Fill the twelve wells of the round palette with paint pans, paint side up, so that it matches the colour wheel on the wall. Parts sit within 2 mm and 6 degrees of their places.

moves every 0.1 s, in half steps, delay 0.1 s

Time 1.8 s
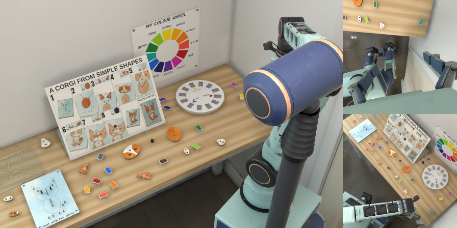C544 R583756533500600499566500575138e578662449

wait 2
Re516504499
Re528506498
hold
Re512502500
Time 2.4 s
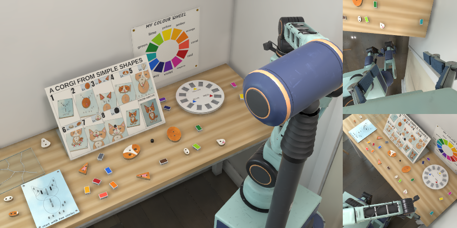C544 R583756533500600499566500575138e581663449

hold
hold
hold
B504496500
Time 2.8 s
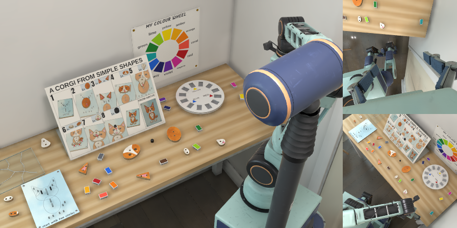C544 R583756533500600499566500575138e582663448

B511488500
B519480501
B524475501
B523476501
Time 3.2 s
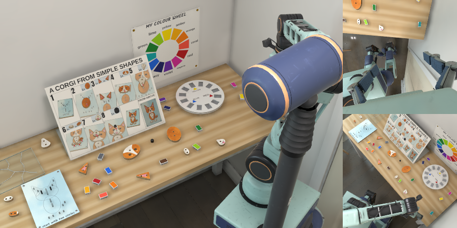C544 R582756539500600500566500575138e582663454

B518481500
B509491500
hold
hold
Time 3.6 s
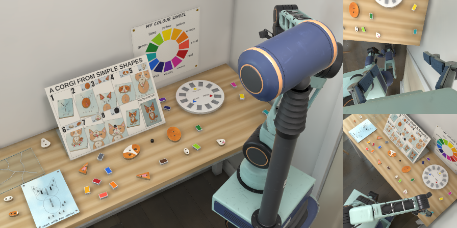C544 R582756551500600499566500575138e581663466

hold
hold
hold
R488510502500514500460
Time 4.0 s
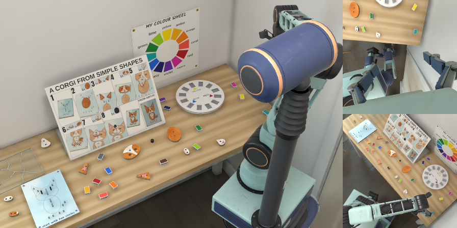C544 R582756550500600499566500575138e582663465

R475524505500530500460
R455540509500544500460
R439552513500554500460
R429560515500560500460
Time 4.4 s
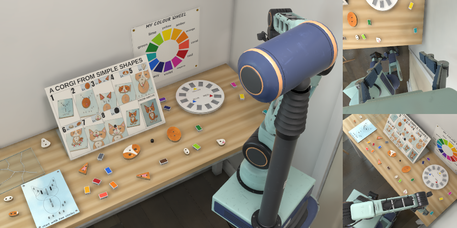C544 R576761551500600499580500561115e576662469

R428564515500560502460
R429562515502558502468
R428564515502560502500
R427564513502558502500
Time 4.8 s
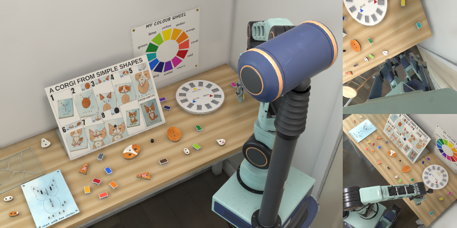C544 R563773554500600499597500525064e563661479

R428562515500558502500
R429562515500558502500
R428564515500560502500
R425564513502560502500
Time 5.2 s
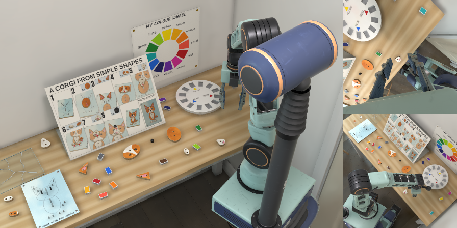C544 R546788558500600499597499476054e547664489

R428560515502558502500
R429562515500558502500e415540534
R432564516500558502500e415546532
R435558513502556502500e430542525
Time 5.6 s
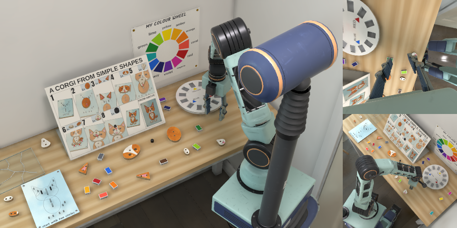C544 R530802561500600499577499436054e529671498

R447544511502550502500
R463530508500536502500
R478518504500520502500
R490508502500510502500
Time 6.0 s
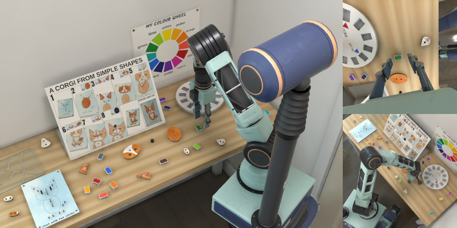C544 R519813564501600499549499413054e516679503

R496504501
R500502500
hold
hold
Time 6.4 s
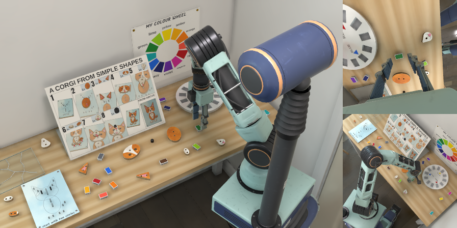C544 R518814564500600499545500411054e514680503

hold
R498514502500500500488
R496530503502502500500
R496536503
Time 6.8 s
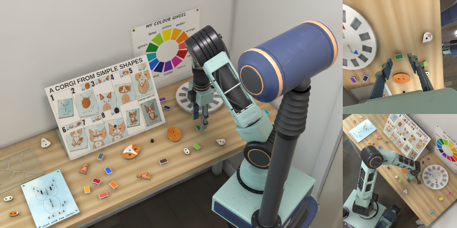C544 R518815564500600500545500411054e514681504

R498534502500502500500
R498522502500502500500
R498512500500502500482
R500504500
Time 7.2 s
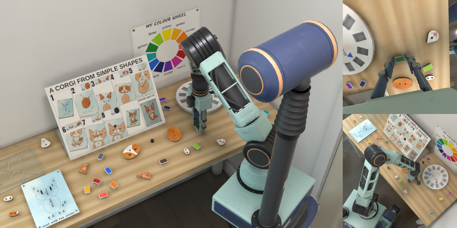C544 R517822565500600500544500410042e512684508

hold
hold
hold
R500484498
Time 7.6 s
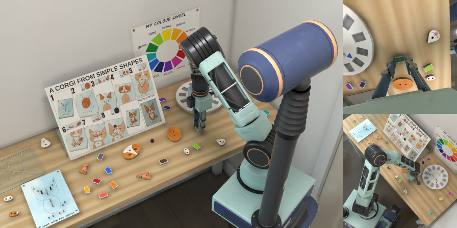C544 R517822565500600500543500410029e512685508

R498466502502496500500
R493452518502486500500
R487448537500472500500
R477456568498456498500
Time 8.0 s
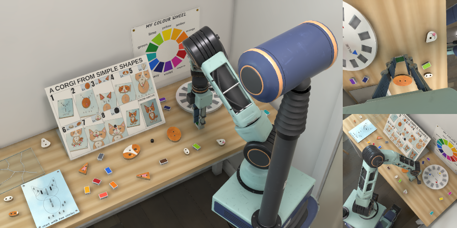C544 R517816566500600501547501412029e513682505

R470472592500446498500
R465488605500442500500
R463496608500442502500
R463504608502444502500
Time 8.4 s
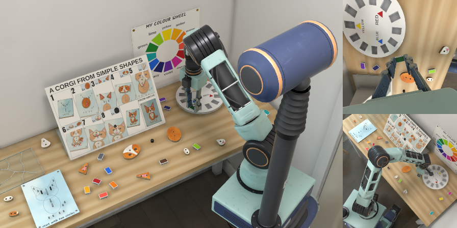C544 R511809584501600500576499436029e514686514

R465510605502444502500
R468516594502446502500
R473522579502450502500
R481524555502464502500
